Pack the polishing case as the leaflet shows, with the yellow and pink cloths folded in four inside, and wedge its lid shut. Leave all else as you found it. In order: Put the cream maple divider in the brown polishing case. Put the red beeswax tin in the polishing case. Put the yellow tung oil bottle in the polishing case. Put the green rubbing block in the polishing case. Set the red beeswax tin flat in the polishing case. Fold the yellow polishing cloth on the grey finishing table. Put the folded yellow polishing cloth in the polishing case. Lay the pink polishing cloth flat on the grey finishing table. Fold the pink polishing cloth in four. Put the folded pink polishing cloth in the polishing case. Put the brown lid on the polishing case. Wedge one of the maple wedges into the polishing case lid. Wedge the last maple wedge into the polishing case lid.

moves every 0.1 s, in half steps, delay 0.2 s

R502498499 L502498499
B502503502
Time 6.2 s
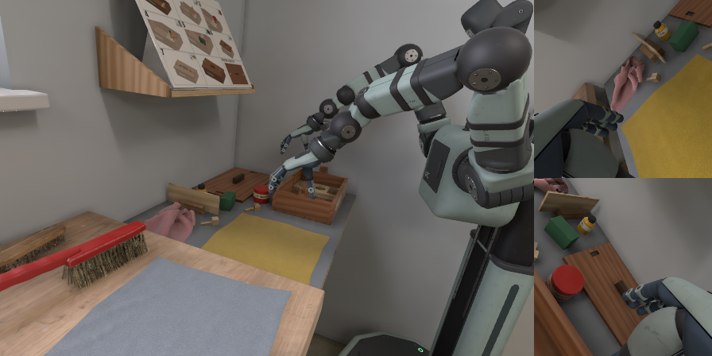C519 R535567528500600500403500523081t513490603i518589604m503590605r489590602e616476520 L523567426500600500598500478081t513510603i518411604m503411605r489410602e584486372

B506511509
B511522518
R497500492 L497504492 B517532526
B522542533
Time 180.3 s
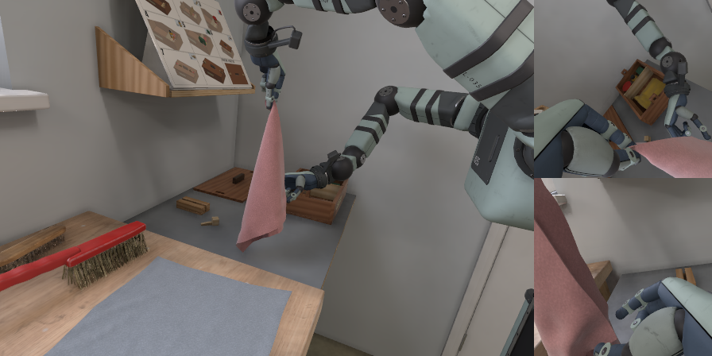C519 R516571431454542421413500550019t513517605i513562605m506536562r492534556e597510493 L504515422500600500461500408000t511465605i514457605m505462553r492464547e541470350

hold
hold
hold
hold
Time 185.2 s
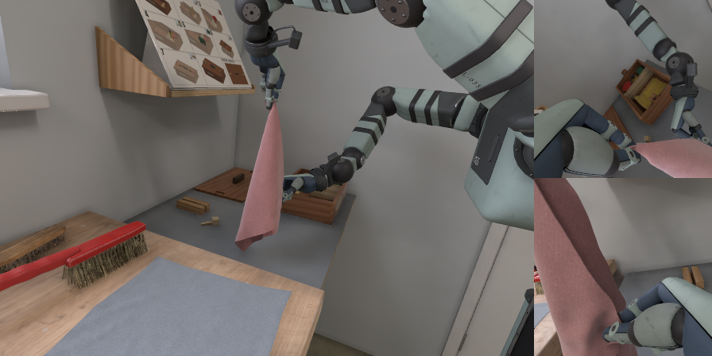C519 R516571428455542421413500550000t513535606i515544606m505537556r492534550e596510492 L504515422500600501461500408000t511465605i514457605m505462553r492464547e541470350

Rm500500498
Rr500501499
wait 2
R500494510508500497500r500501499 L498502497500492500500
R497490522512500493500 L492506496500482500500
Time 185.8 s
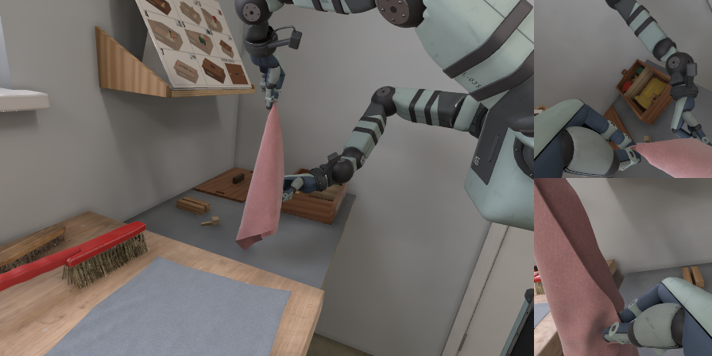C519 R516571428455542421413500550000t513535606i515544606m505537553r492535548e596510492 L504515422500600501461500408000t511465605i514457605m505462553r492464547e541470350

R495486529515498490500 L488508494500474500500
R495486532518498491500 L485508494500470500500
R493480536523498490500 L481510492500466500500e487516487
R492474542526498487500 L477512493500460500500
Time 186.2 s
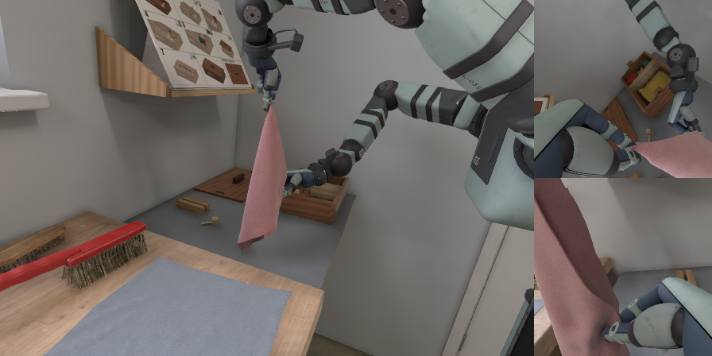C519 R515570432457549424413500549000t513535606i515544606m505537553r492536547e597504492 L502517422500600500472500404000t511465605i514457605m505462553r492464547e540471347

R489468550529496485500 L474516493500456500500
R485462555530496483500 L473516491500452500500
R485456555532496482500 L473516491501452502500
R485452555533496484500 L473514491501452502500
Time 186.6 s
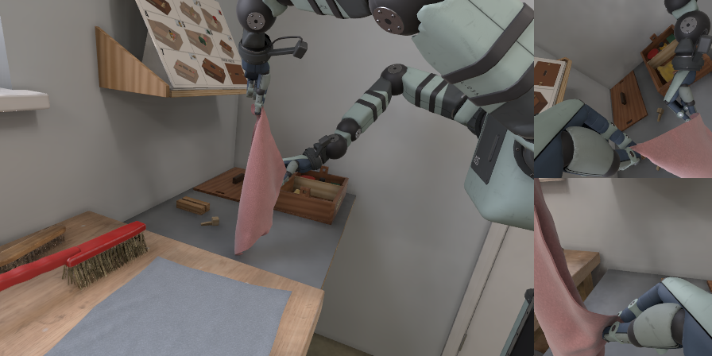C519 R513566441464566434412499547000t513535606i515544606m505537553r492536547e599492491 L496519420500600500500500400000t511465605i514457605m505462553r492464547e538474343

R483448552533496484500 L471516492500450500500
R480444549533496484500 L470518491500446500500
R478442543533496484500 L471518492500450500500
R476440540535496483500 L471516492500452500500
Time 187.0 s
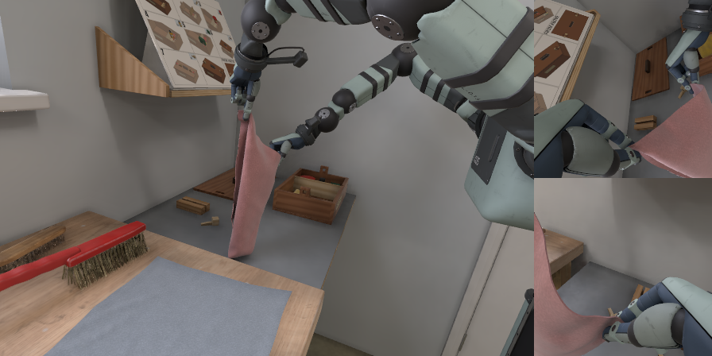C519 R510557454475583451411499545000t513535606i515544606m505537553r492536547e600478485 L490523419500600500536500407000t511465605i514457605m505462553r492464547e537475340

R472438538536496484500 L469518494500452500500
R469442538534496485500 L467520493500452500500e496516534
R465456536528496488500 L463524499500456500500
R462470536524498488500 L460530504500462500500
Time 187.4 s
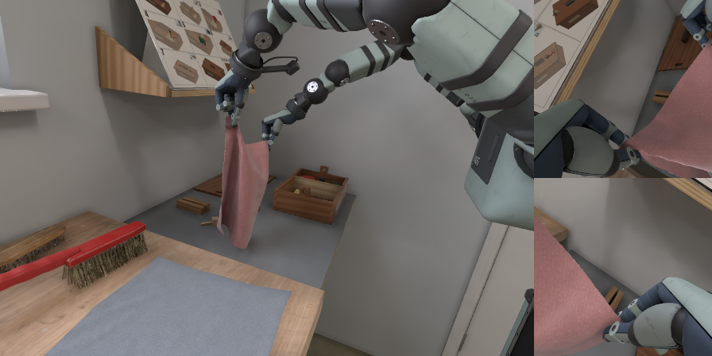C519 R504544465488596476409499542000t513535606i515544606m505537553r492536547e596467471 L482528417500600500570500429000t511465605i514457605m505462553r492464547e536477344

R462482533521498491500 L459530507500468500500
R464484529519498492500 L462528507498472501500
R471488521516498495500 L470522504500478503500
R477492516512498496500 L476520502501484502500
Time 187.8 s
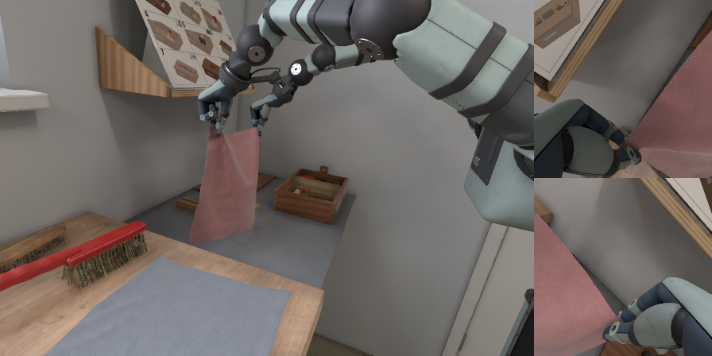C519 R496538473497600492408500540000t513535606i515544606m505537553r492536547e588470462 L473534418501600500587499451000t511465605i514457605m505462553r492464547e536482354

R481500515509498498500 L478518502500490500500
R483508514 L481518505500494500500
R489510512 L488512507
R493508508 L494508505
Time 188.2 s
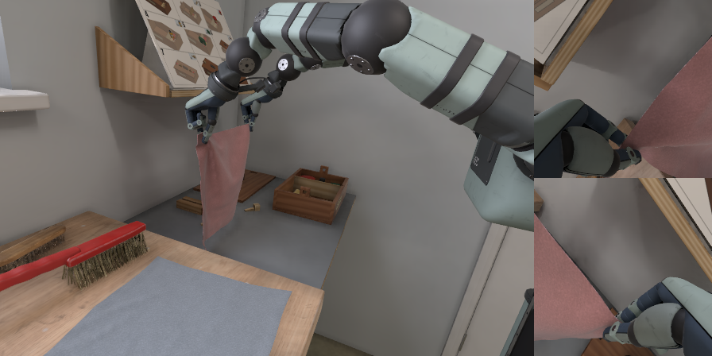C519 R491537477500600500408500539000t513535606i515544606m505537553r492536547e583475458 L467538419501600500592499460000t512465605i514457605m505462553r492464547e537486362

R500502503
hold
hold
hold
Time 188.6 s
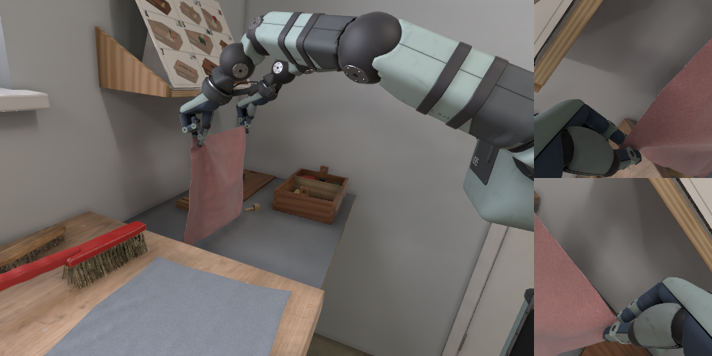C519 R489539479500600500408500539000t513535606i515544606m505537553r492536547e582477458 L465540421500600500592500461000t512465605i514457605m505462553r492464547e537487364

L503500498
hold
hold
hold
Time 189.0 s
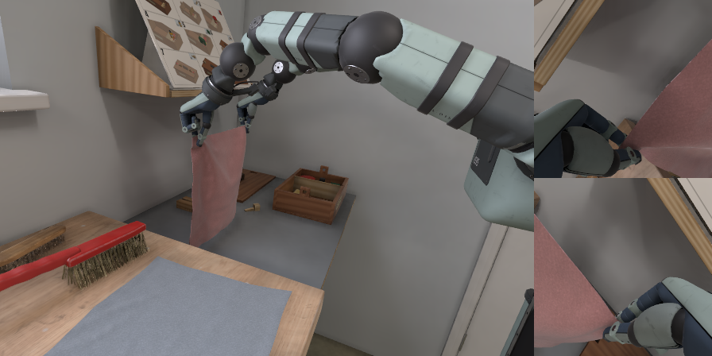C519 R489539479499600500408499539000t513535606i515544606m505537553r492536547e582477458 L465540420500600500592500461000t512465605i514457605m505462553r492464547e537487364

R506498498
hold
hold
R503500500
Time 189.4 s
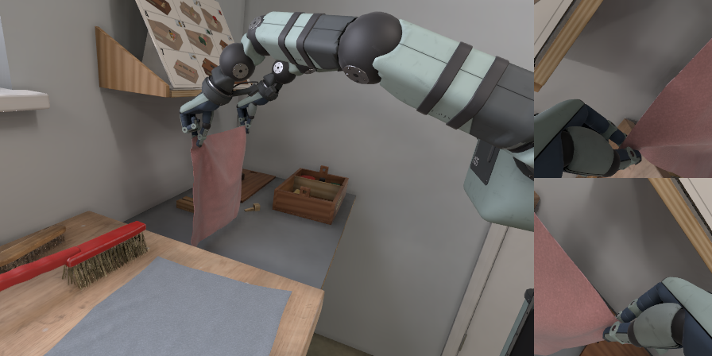C519 R489539479499600500408499539000t513535606i515544606m505537553r492536547e582476458 L465540420500600500592500461000t512465605i514457605m505462553r492464547e537487364

hold
hold
hold
hold
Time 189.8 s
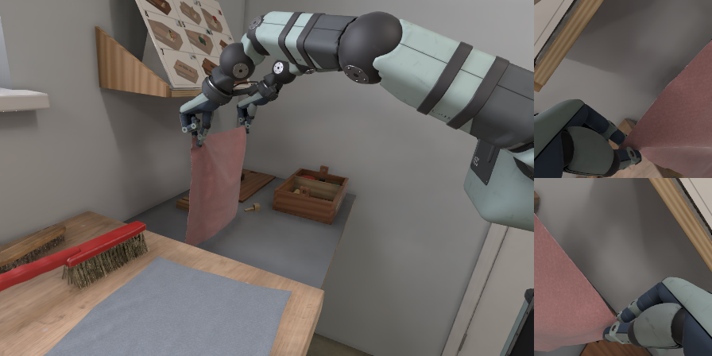C519 R489539479499600500408499539000t513535606i515544606m505537553r492536547e582476458 L464540420500600500592500461000t512465605i514457605m505462553r492464547e537487364

hold
hold
hold
hold
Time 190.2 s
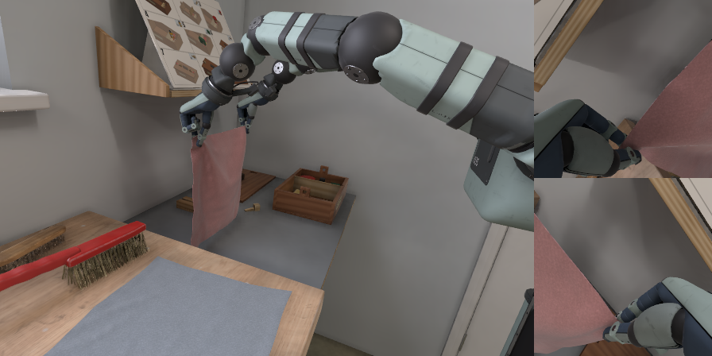C519 R489539479499600500408499539000t513535606i515544606m505537553r492536547e582476458 L465540420500600500592500461000t512465605i514457605m505462553r492464547e537487364

hold
hold
hold
hold
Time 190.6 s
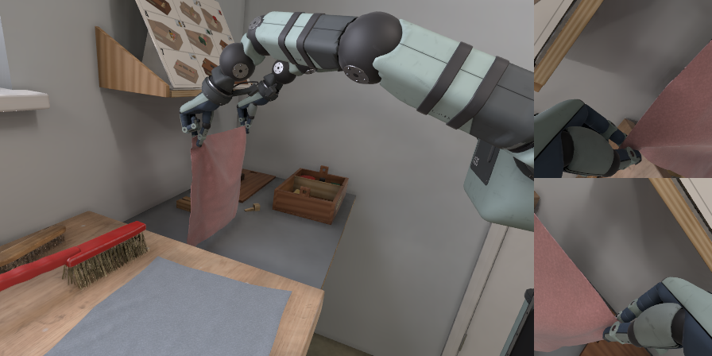C519 R489539479499600500408499539000t513535606i515544606m505537553r492536547e582476458 L465540420500600500592500461000t512465605i514457605m505462553r492464547e537487364

hold
hold
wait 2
R530516489 L530520486500498500500
R557536478 L557538475e473504424
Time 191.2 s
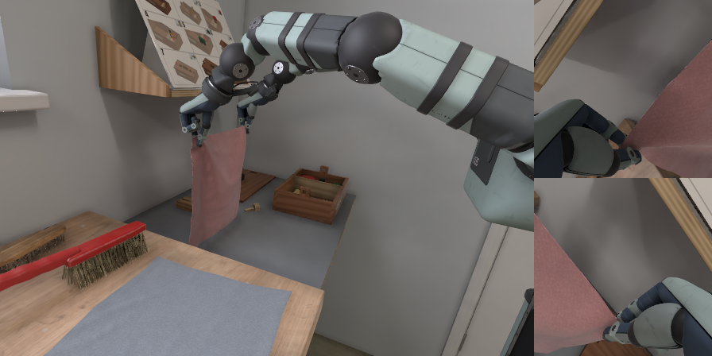C519 R489539479499600500408499539000t513535606i515544606m505537553r492536547e582476458 L465540420500600500592500461000t512465605i514457605m505462553r492464547e537487364

R578546469500502500500 L577546464e473510412
R582550465 L583550462e480514424
R583556467e524486527 L584556464e486518437
R580560469499500498500 L582560468
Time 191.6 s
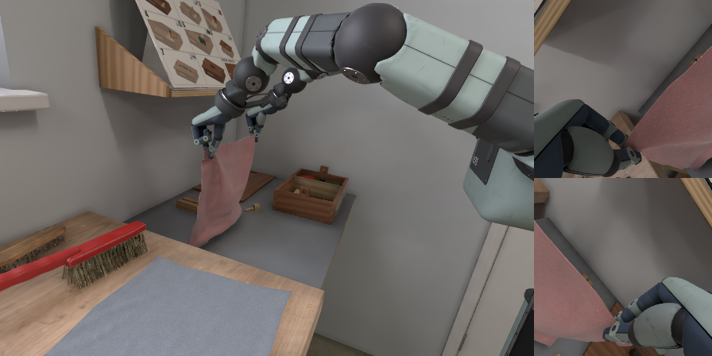C519 R501547474499600501408499539000t513535606i515544606m505537553r492536547e590469463 L476548415500600500592500462000t512465605i514457605m505462553r492464547e532488346

R579566470 L579566470
R576568470 L574570471
R572572471 L570572469
R569576471 L569576471
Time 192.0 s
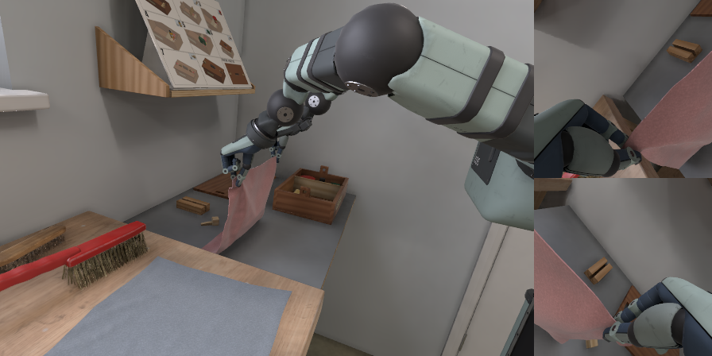C519 R515559468499600500408499539000t513535606i515544606m505537553r492536547e593467467 L491560409500600500592500461000t512465605i514457605m505462553r492464547e530491338

R567578472 L567578472e491542489
R566578473 L564578474e492544493
R561576477 L560576475e493548498
R558576477 L558576477e494548505
